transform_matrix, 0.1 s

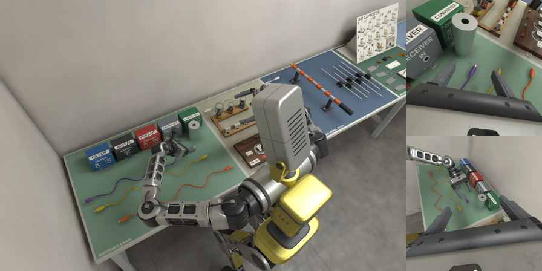R 375 -110 303, 59 66 -47, 81 -47 35, 110. L 504 97 71, 14 -76 -64, -98 -18 0, 82. Base. Camera -154 532 1156, 47 -39 -79, -63 -78 1
right matrix: -0.013 0.810 0.586 0.375 0.587 -0.468 0.660 -0.110 0.809 0.353 -0.470 0.303; gripper: 0.110
left matrix: 0.117 -0.983 0.142 0.504 -0.625 -0.184 -0.759 0.097 0.772 0.000 -0.636 0.071; gripper: 0.082
base: 0.000 0.000 0.000

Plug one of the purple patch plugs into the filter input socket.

left matrix: 0.068 -0.994 0.081 0.503 -0.642 -0.106 -0.759 0.096 0.764 -0.001 -0.645 0.061
